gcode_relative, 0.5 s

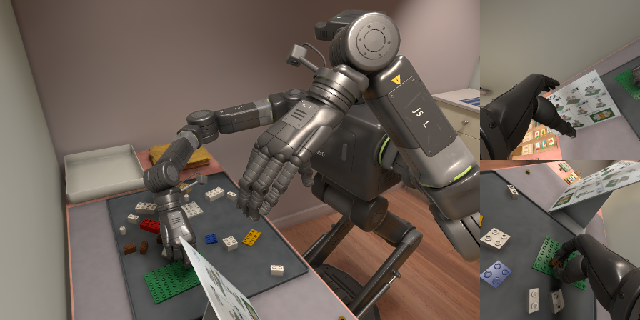R 563 -22 32, -1 5 -100, 9 99 5, 11, tips 15 33 124, 24 58 126, 6 60 125, -10 43 56, -22 42 51. L 525 258 396, 0 0 -100, -100 0 0, 96, tips 15 12 123, 21 -106 124, 4 -106 125, -13 -107 122, -28 -104 102. Base. Camera 782 545 656, -48 -73 -48, -84 54 2

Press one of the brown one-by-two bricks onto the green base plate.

T1 G91 G1 X0.9 Y-0.2 Z8.6 A-0.1 B0.1 C-1.5 S26.4
T1 M100 (thumb) 1.5 -11.4 0.4
T1 M100 (index) 0.2 13.5 0.3
T1 M100 (middle) -0.2 11.4 0.4
T1 M100 (ring) 0.1 -1.2 4.4
